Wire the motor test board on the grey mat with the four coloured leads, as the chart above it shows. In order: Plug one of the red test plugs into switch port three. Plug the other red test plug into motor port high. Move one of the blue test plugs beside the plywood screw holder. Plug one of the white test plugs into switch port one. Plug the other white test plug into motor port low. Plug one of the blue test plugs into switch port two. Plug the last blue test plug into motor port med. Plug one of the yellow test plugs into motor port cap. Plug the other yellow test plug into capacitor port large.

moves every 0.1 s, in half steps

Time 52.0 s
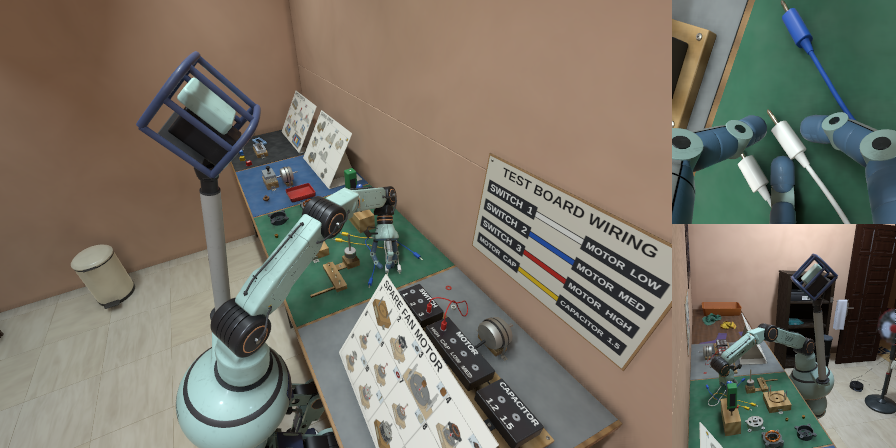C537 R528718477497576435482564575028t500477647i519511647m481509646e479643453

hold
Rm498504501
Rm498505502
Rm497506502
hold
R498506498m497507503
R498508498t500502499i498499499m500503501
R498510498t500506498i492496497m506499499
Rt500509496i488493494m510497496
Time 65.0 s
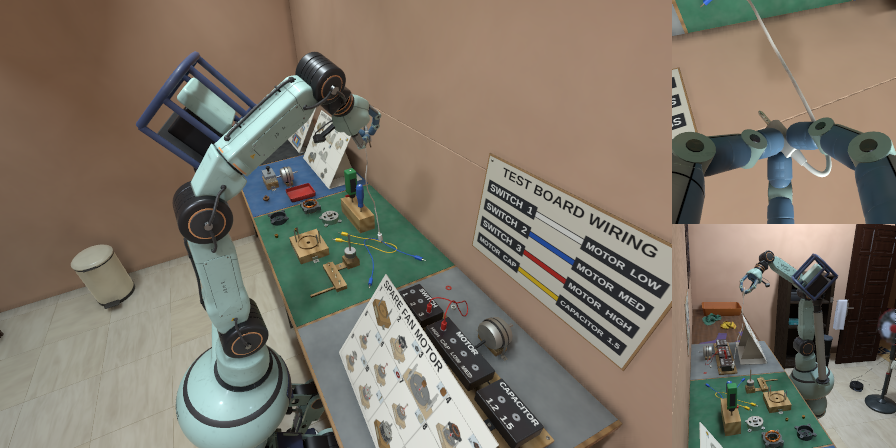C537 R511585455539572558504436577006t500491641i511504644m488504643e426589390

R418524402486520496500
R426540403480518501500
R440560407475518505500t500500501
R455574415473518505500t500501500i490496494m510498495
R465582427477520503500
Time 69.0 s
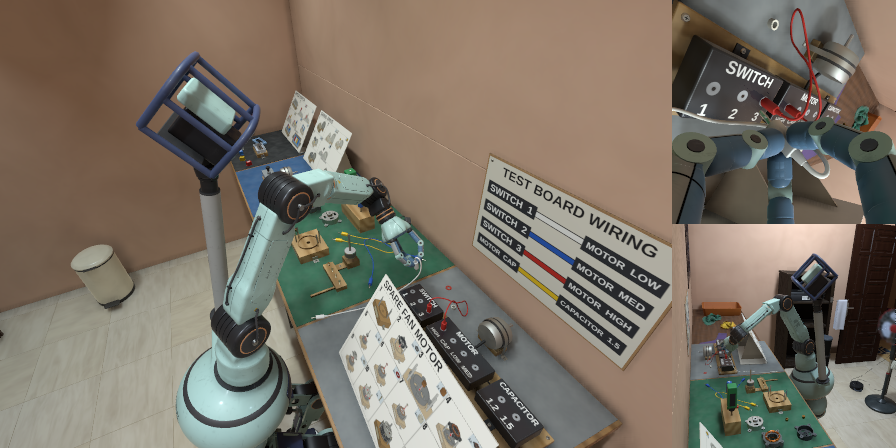C537 R544682441544567440526427437006t500491641i511504643m488503643e462604421

R499540492497522510500i489500495
R496566487494516517500i489500496
R494564487493510519500
R495548491494506515500
R497524494i490496494m510498495
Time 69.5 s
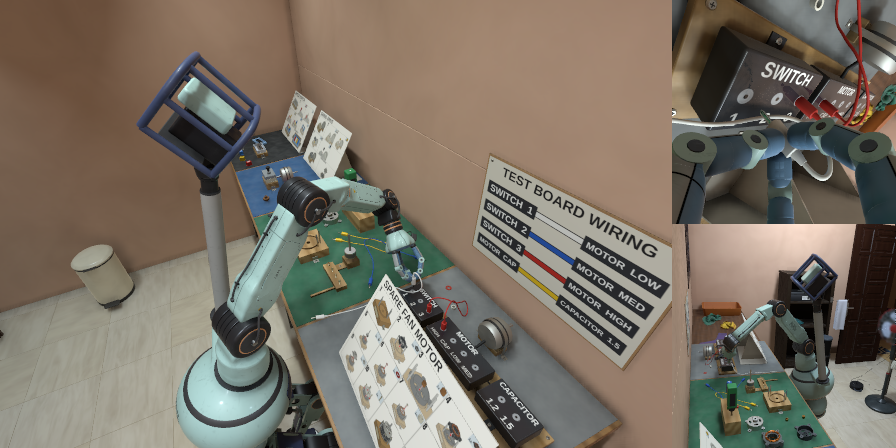C537 R543696438528568432528427438006t500492641i511505644m487503643e470611427

hold
R500500500
hold
R500502502i490498495
R501512506502500502500
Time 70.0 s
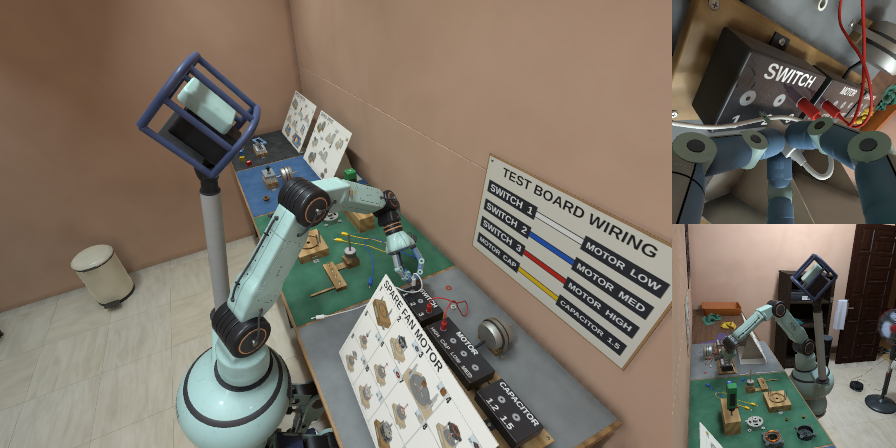C537 R543697438528568432529427438006t500492641i511504643m488503643e471612427

R503520508503500504500
R502520502i490499495
R501516496
R499512494
R499510496
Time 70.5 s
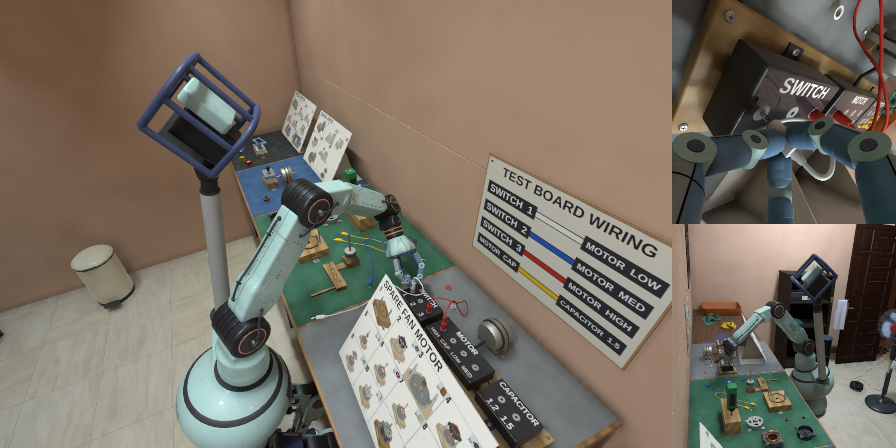C537 R543701438526570433530428437006t500492641i511504643m488503643e472614428

hold
Rm510497495
hold
hold
hold
R502506500
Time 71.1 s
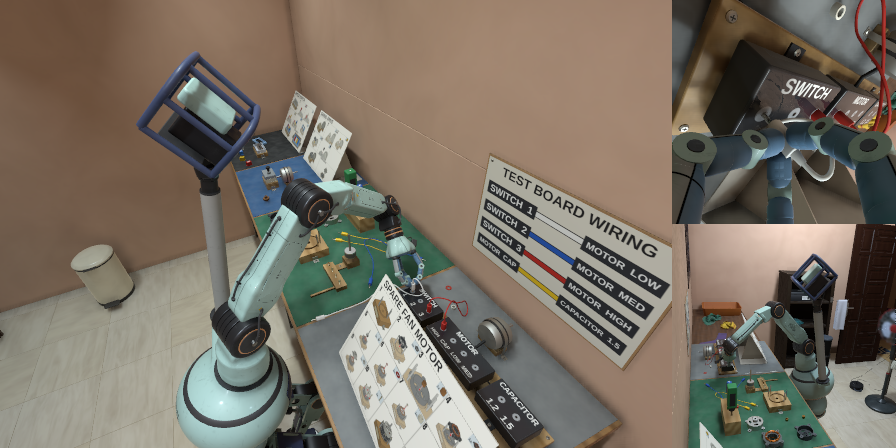C537 R543702438526570433530428437006t500492641i511504643m487503643e472614428

R502512500
R500514500
R500514500
R500510500i491495495m510498495
hold
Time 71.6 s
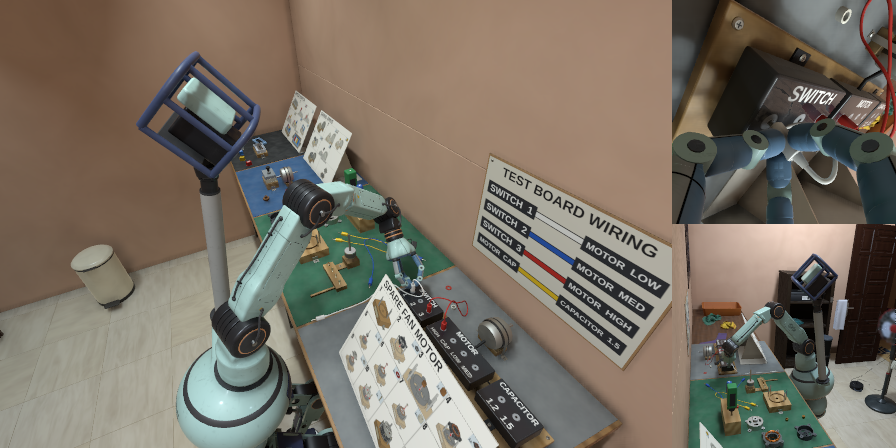C537 R543704438526570433530428437006t500492641i511506643m487503643e473614429

Rm510499496
hold
Ri490496495
R500502502
R497500506i490497495
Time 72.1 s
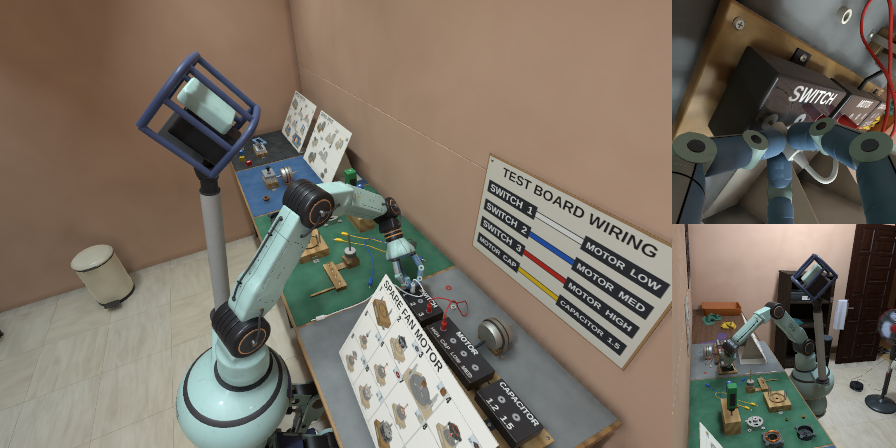C537 R543704438526570433530428437006t500492641i511505643m488503643e473615429

R497506506i490496495
R500510502
R500514500
R500514500
R500510500
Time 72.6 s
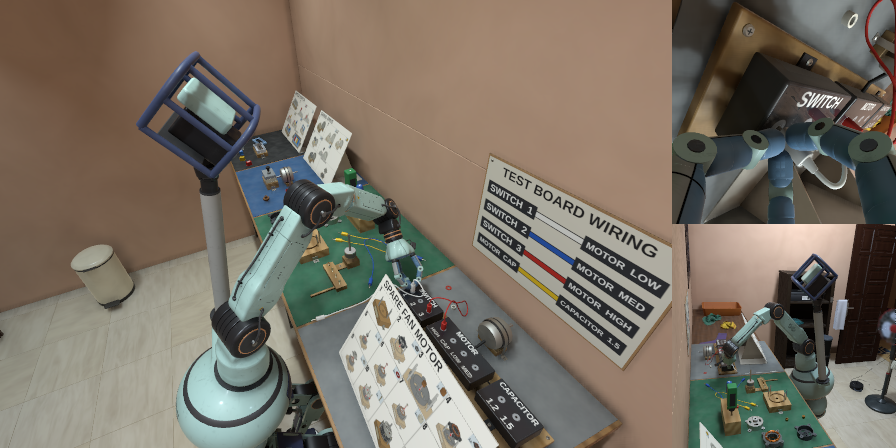C537 R543706439526570433530428437005t500492641i511504643m488504643e474615430

hold
hold
Ri491497495
Rt500497501i494499497m506500497
Rt500491504i502503501m499504501
Rt500487505i507507503m493507503
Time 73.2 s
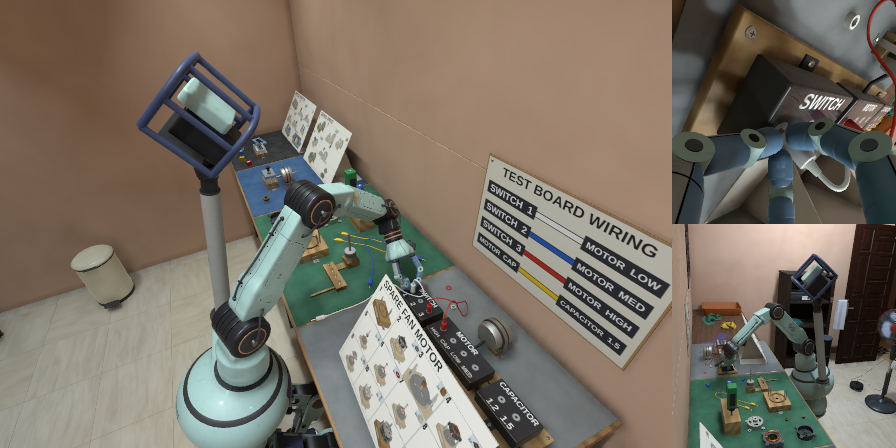C537 R543706439526570433530428437007t500489642i511504643m489504643e474616430

Rt500489504i508507504m492507504
Rt500487505i508507504m492507504
Rt500486505i504502501m497502501
R500494500508502503500t500485506i501500500
R502480498516504504500t500483506
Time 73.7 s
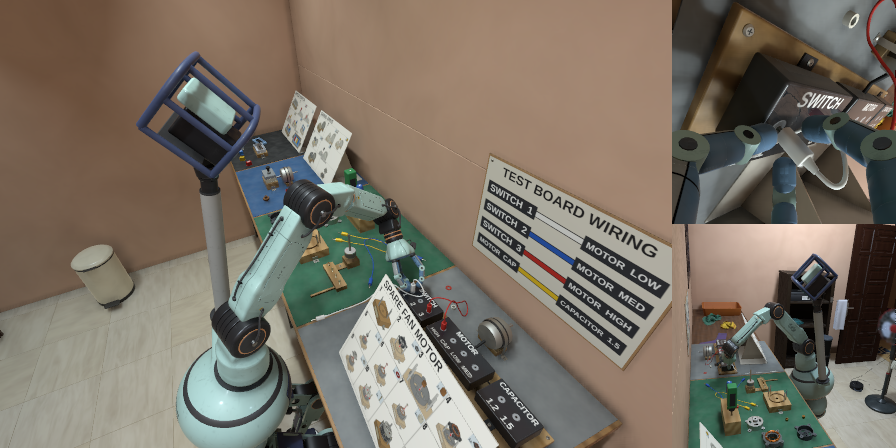C537 R543705439526571435530430435025t500484644i520511647m481511647e473615429

R503472496520504503500t500484505
R503470496520504503500
R500478498514502502500t500500501
Rt500507498
Rt500508498
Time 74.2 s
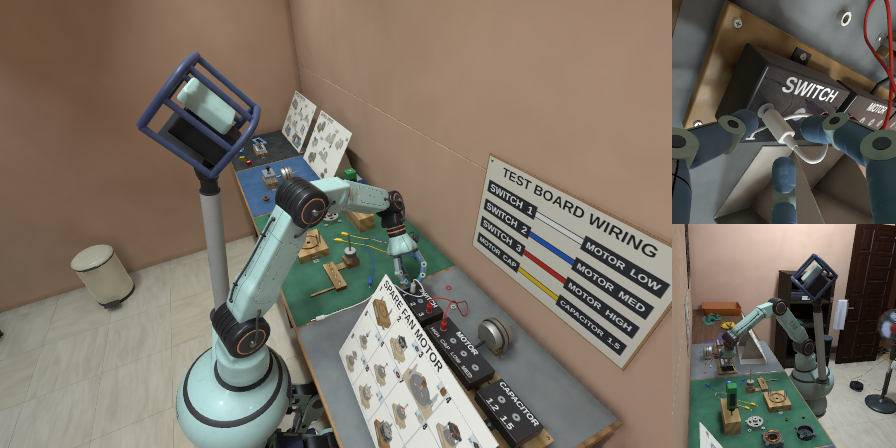C537 R543700439523580444529440426032t500472649i519511647m481511646e470610423

Rt500510498i496498500m504498500
Rt500508499m503498500
Rt500506497i493496497m507496497
Rt500505500i495497500m504498500
hold
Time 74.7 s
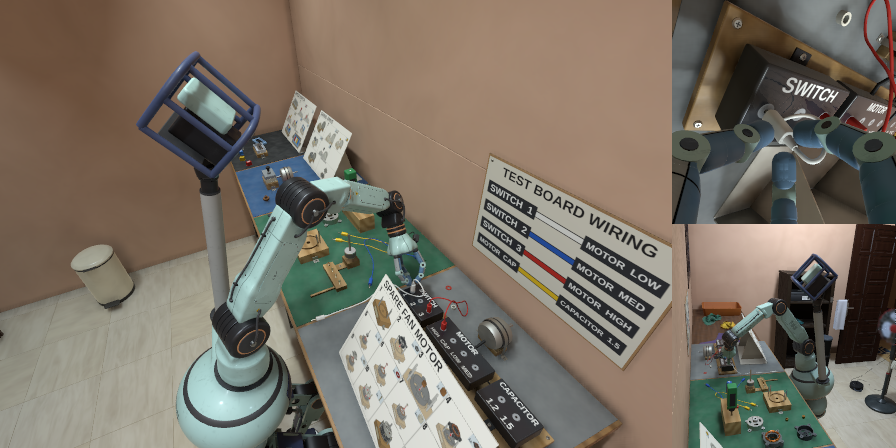C537 R543700439523580444529440426015t500484645i513508645m486508645e470610423

Ri498499501m502499501
Rt500504500i497498500m503498500
Rt500504498i496497498m504498498
Rt500508496i490494494m509494495
Rt500501499i498499499m501499499
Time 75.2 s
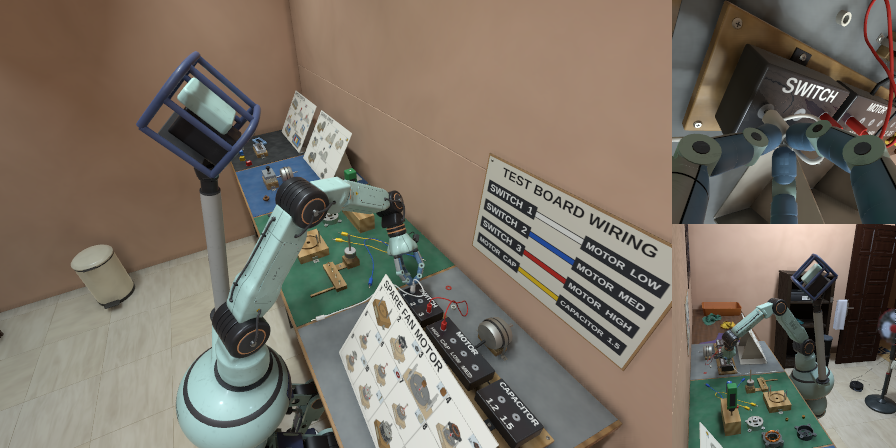C537 R543700439523580444529440426003t500490645i508504645m491505644e470610423

Rt500504499i494497498m505497498
Rt500507497i490495494m510495495
Rt500510495i487493492m512494493
Rt500508496i488494492
Rt500496502i503503502m498503502
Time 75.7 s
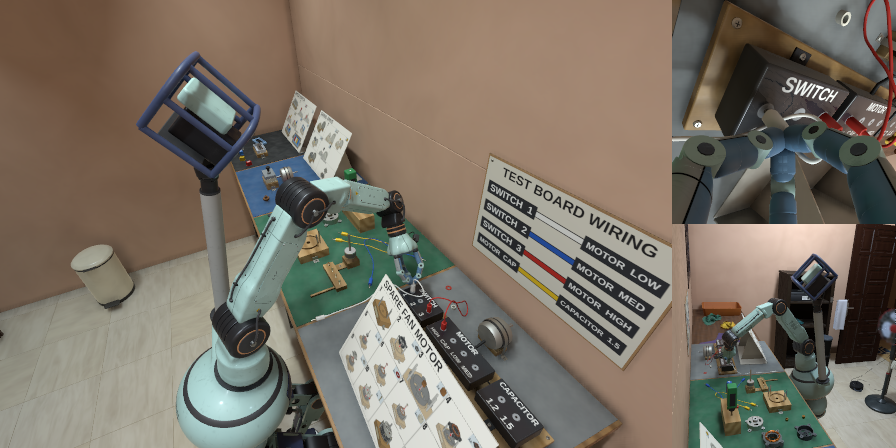C537 R543700439523580444529440426000t500493644i507503645m492503644e470610423

R500508500m497503503
R500516502m496503503
R500520502t500502500i497499499m502499499
R500526502t500505498i493495497m506496496
R500524500i492495496
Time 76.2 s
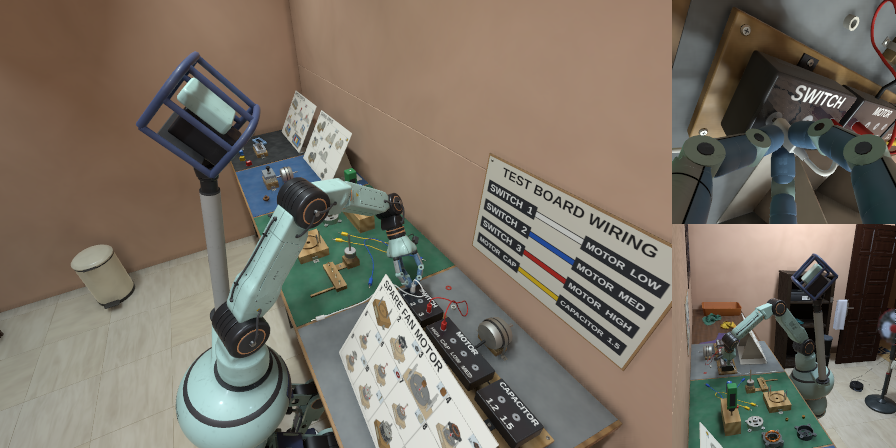C537 R543703439523580444529440426005t500492645i511505646m488505646e471611424

R500512498i491496496m509496496
R501498496t500503498i491497495m509497496
R503490494t500502499i492498496m508498497
R503486494t500499501i495501499m504501499
R501486496
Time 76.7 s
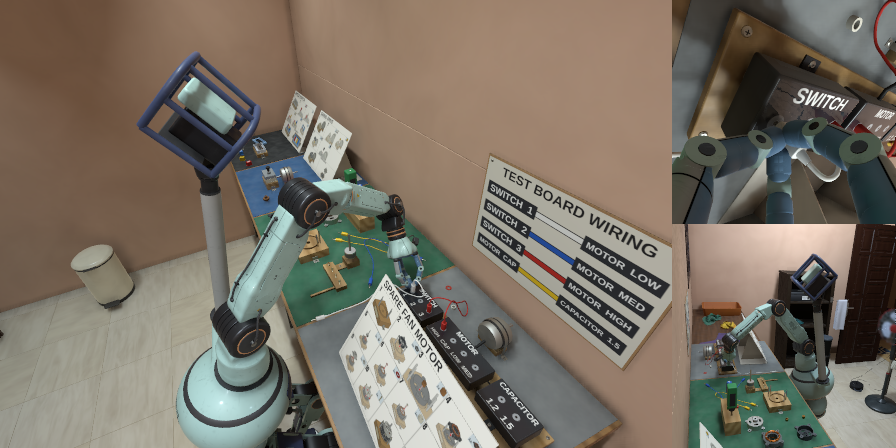C537 R543703439522580444529440426003t500493645i510502646m489502645e471611424

hold
Rt500501499i495501498m505502499
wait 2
Ri496501499m504502499
Rt500496501i500504500m500504500
Rt500491501i505507500m495507500
Rt500489501i507508501m493508501
Ri507508501m494508501
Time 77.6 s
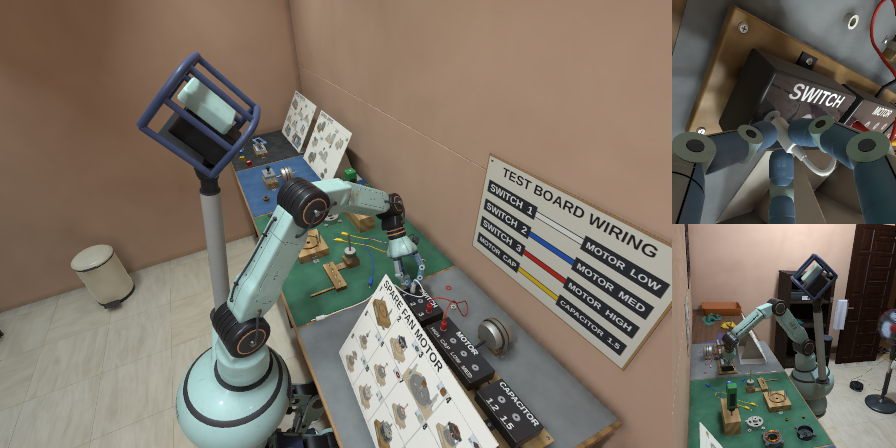C537 R543702439523580444529440426016t500484646i514506646m486507646e471610424

Ri504505501m496504501
Ri501502500m499501500
hold
R502496500506500503500i499499500
R502492500515500506500
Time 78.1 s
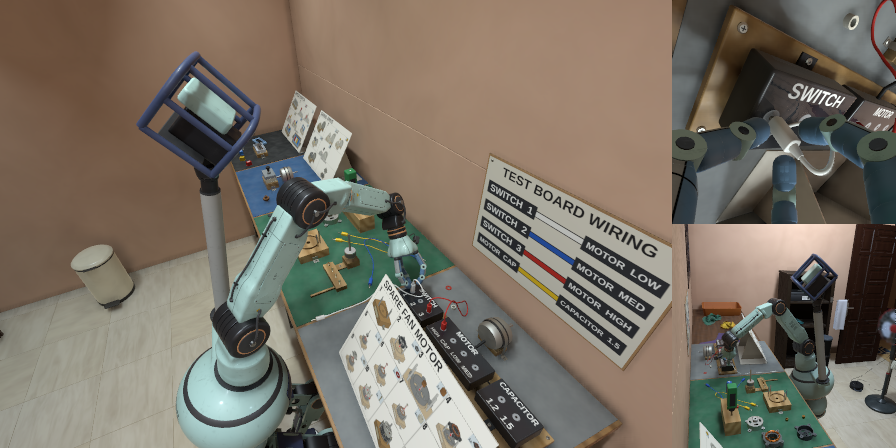C537 R543702439521582447530443424024t500480646i517510647m482510646e471610423

R500488498517500506500
R501486496509500505500
R502490498504500503500
hold
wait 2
R498500500t500504500i495497500m504497500
